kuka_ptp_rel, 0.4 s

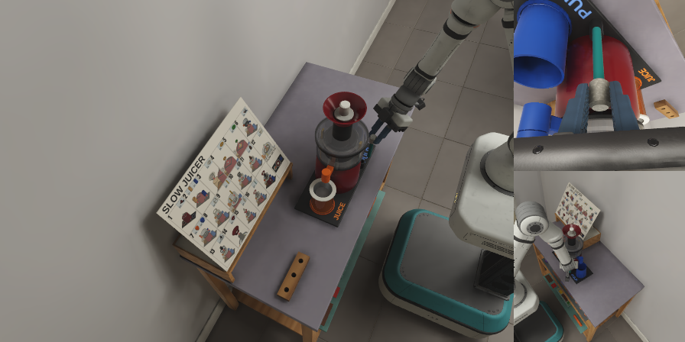R joints 18 26 141 88 30 -155, 447 -6 163, 32 42 -85, -80 60 -1, 21. Torso joints 542. Camera 349 774 1177, 33 -43 -84, -89 -45 -12

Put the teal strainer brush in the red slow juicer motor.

PTP_REL {A1 -1.53, A2 0.90, A3 -0.87, A4 1.59, A5 -0.15, A6 -0.08}
GRIP(14.8)
